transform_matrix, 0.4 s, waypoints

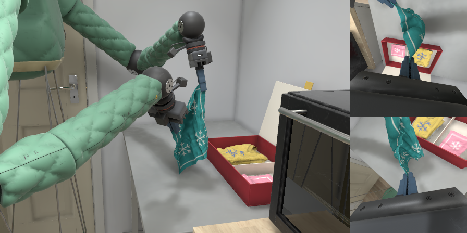R 488 -182 213, 41 47 -78, 69 -72 -8, 2. L 610 -108 326, 17 -16 -97, 21 97 -13, 2. Base. Camera 199 -1071 506, 30 92 -26, 95 -31 1
right matrix: 0.601 0.686 0.409 0.488 0.504 -0.723 0.473 -0.182 0.620 -0.078 -0.780 0.213; gripper: 0.002
left matrix: -0.963 0.211 0.169 0.610 0.184 0.969 -0.163 -0.108 -0.198 -0.126 -0.972 0.326; gripper: 0.002
base: 0.000 0.000 0.000

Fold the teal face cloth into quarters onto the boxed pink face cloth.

right matrix: 0.771 0.516 0.372 0.471 0.400 -0.848 0.348 -0.177 0.495 -0.120 -0.861 0.224; gripper: 0.003
left matrix: -0.974 0.163 0.160 0.613 0.145 0.982 -0.123 -0.121 -0.177 -0.097 -0.979 0.310; gripper: 0.003
